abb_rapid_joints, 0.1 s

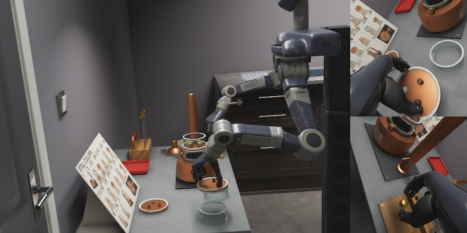R joints 81 61 -106 101 76 -48 -31, 424 -229 104, 0 1 -100, 65 76 1, 35, tips 15 22 124, 24 72 125, 6 72 125, -10 40 66, -21 39 59. L joints 94 42 -76 92 67 -80 -43, 402 381 117, -11 -4 -99, -85 52 8, 83, tips 15 1 125, 24 -96 126, 6 -96 126, -11 -43 56, -22 -42 50. Torso joints 613. Base. Camera 217 1873 753, 19 -95 -24, -98 -17 -8
T_ROB_R: MoveAbsJ [81.3,60.8,-106.3,101.4,76.3,-48.2,-31.2], vmax, fine, tool0;
T_ROB_R: g_MoveTo 35.5;
T_ROB_R: Set_thumb [15.4,21.7,123.8];
T_ROB_R: Set_index [23.7,72.4,125.4];
T_ROB_R: Set_middle [6.3,72.0,125.2];
T_ROB_R: Set_ring [-10.1,40.1,66.1];
T_ROB_R: Set_little [-21.3,39.1,59.4];
T_ROB_L: MoveAbsJ [93.8,42.0,-75.6,91.5,67.3,-80.1,-42.9], vmax, fine, tool0;
T_ROB_L: g_MoveTo 82.6;
T_ROB_L: Set_thumb [14.8,1.5,124.7];
T_ROB_L: Set_index [23.7,-96.1,125.6];
T_ROB_L: Set_middle [5.8,-96.2,125.5];
T_ROB_L: Set_ring [-10.5,-43.4,55.6];
T_ROB_L: Set_little [-21.9,-41.6,50.5];
Set_torso [612.9];
Set_base [0.0,0.0,0.0];

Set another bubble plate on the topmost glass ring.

T_ROB_R: MoveAbsJ [81.4,60.8,-106.4,101.6,76.1,-48.1,-31.0], vmax, fine, tool0;
T_ROB_R: g_MoveTo 35.7;
T_ROB_R: Set_thumb [15.5,21.6,123.8];
T_ROB_R: Set_index [23.6,72.6,125.4];
T_ROB_R: Set_ring [-10.1,40.3,65.8];
T_ROB_R: Set_little [-21.3,39.3,59.1];
T_ROB_L: MoveAbsJ [93.7,42.2,-75.5,91.5,67.4,-80.2,-42.8], vmax, fine, tool0;
T_ROB_L: g_MoveTo 67.8;
T_ROB_L: Set_thumb [16.0,-18.4,125.4];
T_ROB_L: Set_index [22.9,-85.8,126.7];
T_ROB_L: Set_middle [5.8,-86.2,125.5];
T_ROB_L: Set_ring [-10.8,-43.7,55.3];
T_ROB_L: Set_little [-21.5,-41.6,50.4];
Set_base [14.1,-29.5,4.7];
